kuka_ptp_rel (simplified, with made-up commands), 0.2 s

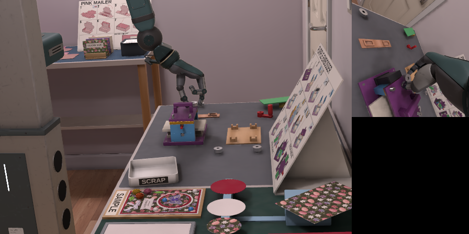R joints 80 47 121 -27 -23, 145 -493 96, -22 -11 -97, 47 -88 -1, 14, tips 15 26 125, 15 66 126, 6 44 74. Torso joints 755. Base. Camera -1553 -800 591, 93 20 -30, 19 -98 -8

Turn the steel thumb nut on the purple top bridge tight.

PTP_REL {A1 0.02, A2 0.06, A3 0.05, A4 -0.27, A5 -0.75}
GRIP(11.0)
SET_thumb({thumb_x -0.1, thumb_y -4.0, thumb_z 0.2})
SET_index({index_x 0.1, index_y -4.2, index_z 0.1})
